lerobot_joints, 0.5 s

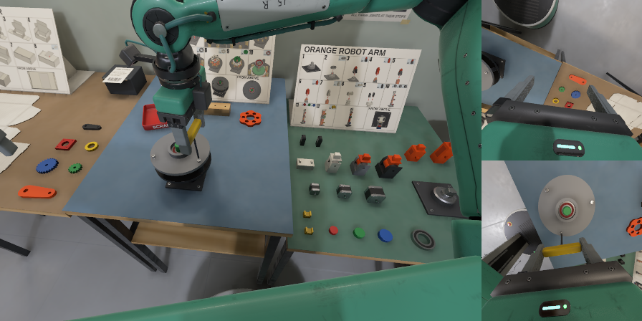R joints 119 13 -100 105 -64 81 17, 460 45 191, 1 0 -100, 94 -35 0, 71. L joints 108 77 -79 120 108 -112 47, 421 400 236, 0 0 -100, 0 100 0, 110. Torso joints 505. Base. Camera 130 -8 491, 63 -9 -77, -14 -99 0
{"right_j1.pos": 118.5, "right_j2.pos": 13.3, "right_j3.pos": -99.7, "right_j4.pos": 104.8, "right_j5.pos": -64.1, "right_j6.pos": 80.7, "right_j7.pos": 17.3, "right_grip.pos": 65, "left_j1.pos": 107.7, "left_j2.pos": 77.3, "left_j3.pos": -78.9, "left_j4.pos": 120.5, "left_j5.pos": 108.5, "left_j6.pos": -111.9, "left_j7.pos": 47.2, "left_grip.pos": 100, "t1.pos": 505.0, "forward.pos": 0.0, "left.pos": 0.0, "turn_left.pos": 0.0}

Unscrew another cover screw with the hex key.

{"right_j1.pos": 127.8, "right_j2.pos": 11.2, "right_j3.pos": -109.4, "right_j4.pos": 105.4, "right_j5.pos": -56.6, "right_j6.pos": 71.8, "right_j7.pos": 80.3, "right_grip.pos": 56, "left_j1.pos": 107.6, "left_j2.pos": 77.3, "left_j3.pos": -78.9, "left_j4.pos": 120.5, "left_j5.pos": 108.4, "left_j6.pos": -111.8, "left_j7.pos": 47.2, "left_grip.pos": 100, "t1.pos": 505.6, "forward.pos": 0.0, "left.pos": 0.0, "turn_left.pos": 0.0}
